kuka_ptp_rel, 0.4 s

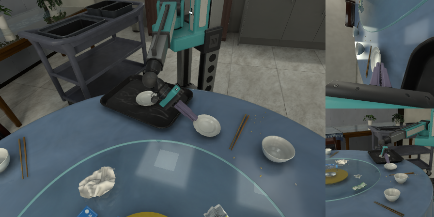R joints -53 80 185 57 -68 2, 341 738 51, -46 69 -56, 31 -47 -83, 3. Torso joints 570. Camera 725 1241 678, -31 -68 -67, -89 45 -5

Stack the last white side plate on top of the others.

PTP_REL {A1 7.50, A2 1.09, A3 -40.2, A4 -0.03, A5 -7.04, A6 -3.67}
GRIP(0.0)
